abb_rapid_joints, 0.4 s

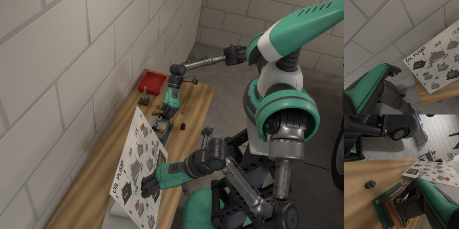R joints 27 51 -41 109 83 -64 -77, 406 -133 84, 30 7 -95, -25 97 -1, 2, tips 15 34 124, 16 58 125, 7 44 71, -10 40 63, -21 39 57. L joints 2 57 41 118 66 -101 4, 372 465 343, 0 0 -100, -100 0 0, 96, tips 15 12 123, 21 -106 124, 4 -106 125, -13 -107 122, -28 -104 102. Torso joints 370. Base. Camera 390 1023 1132, 0 -74 -67, -99 -9 11
T_ROB_R: MoveAbsJ [26.7,51.4,-41.0,109.1,83.4,-64.2,-76.6], vmax, fine, tool0;
T_ROB_R: g_MoveTo 2.2;
T_ROB_R: Set_thumb [15.1,34.0,123.6];
T_ROB_R: Set_index [15.8,58.5,124.7];
T_ROB_R: Set_middle [6.7,44.1,71.5];
T_ROB_R: Set_ring [-9.7,39.9,63.2];
T_ROB_R: Set_little [-20.8,39.0,56.6];
T_ROB_L: MoveAbsJ [1.6,56.6,41.1,117.7,66.2,-101.2,3.9], vmax, fine, tool0;
T_ROB_L: g_MoveTo 96.0;
T_ROB_L: Set_thumb [15.0,12.0,123.1];
T_ROB_L: Set_index [21.1,-105.6,124.2];
T_ROB_L: Set_middle [4.0,-106.2,125.3];
T_ROB_L: Set_ring [-12.6,-106.9,121.5];
T_ROB_L: Set_little [-28.1,-104.4,102.2];
Set_torso [370.1];
Set_base [0.0,0.0,0.0];

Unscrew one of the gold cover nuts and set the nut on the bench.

T_ROB_R: MoveAbsJ [37.6,43.2,-46.1,94.1,94.2,-86.1,-108.6], vmax, fine, tool0;
T_ROB_R: g_MoveTo 0.0;
T_ROB_R: Set_thumb [15.0,33.8,123.4];
T_ROB_R: Set_index [15.3,58.3,125.1];
T_ROB_R: Set_ring [-9.7,40.0,63.0];
T_ROB_R: Set_little [-20.9,39.0,56.5];
T_ROB_L: MoveAbsJ [1.6,56.6,41.1,117.8,66.2,-101.2,3.9], vmax, fine, tool0;
